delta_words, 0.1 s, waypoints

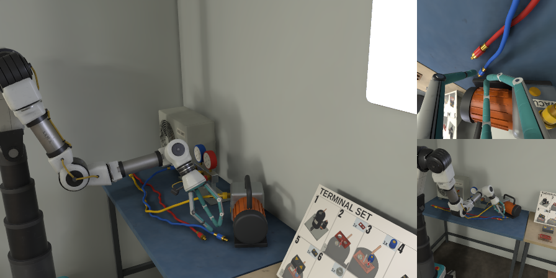R -1 767 1385, 45 83 -33, 66 -7 75, 19, tips 0 -34 200, 6 3 200, -6 3 200. Base. Camera 815, -1 31 95, 100 4 0

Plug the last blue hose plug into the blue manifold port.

R left 2 down 18 away 2 tipaway 1 tipleft 1 close 9t500506500i496498500m503498500 B501500500
